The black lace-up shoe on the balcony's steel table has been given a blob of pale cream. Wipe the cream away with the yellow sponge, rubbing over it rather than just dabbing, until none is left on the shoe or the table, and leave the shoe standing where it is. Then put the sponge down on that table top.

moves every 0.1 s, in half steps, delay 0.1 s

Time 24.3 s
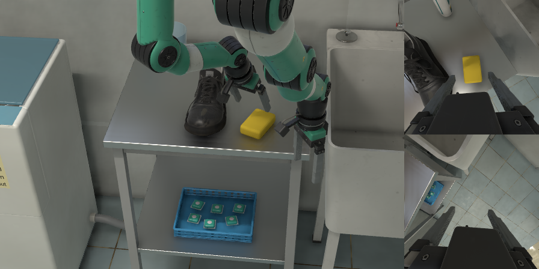C539 R556779560500600500539500408080e538675521 L527773621524590536584500446080e470690564

hold
hold
hold
hold
hold
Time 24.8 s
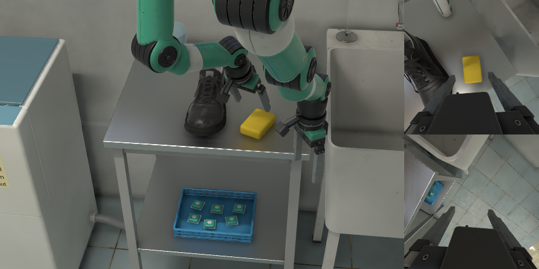C539 R556779560500600500539500408080e538675521 L527773621524590536584500446080e470690564

done
